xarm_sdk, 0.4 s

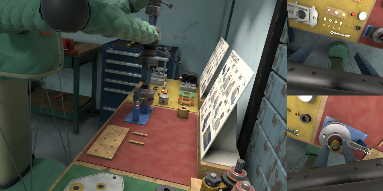R 677 -71 152, -1 -1 -100, 58 -81 0, 35. L 635 226 362, 0 0 -100, 0 -100 0, 110. Base. Camera 847 -1135 475, -15 93 -35, 97 20 11
right.set_servo_cartesian([677.3, -70.8, 151.5, -179.8, 0.9, 35.7])
right.set_gripper_position(273)
left.set_servo_cartesian([634.5, 226.2, 362.1, -180.0, 0.1, 0.1])
left.set_gripper_position(850)
base.move(0.0, 0.0, 0.0)

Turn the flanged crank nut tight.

right.set_servo_cartesian([677.4, -70.6, 151.1, -179.7, 1.0, 48.3])
right.set_gripper_position(121)
left.set_servo_cartesian([634.5, 226.2, 362.0, -180.0, 0.1, 0.1])
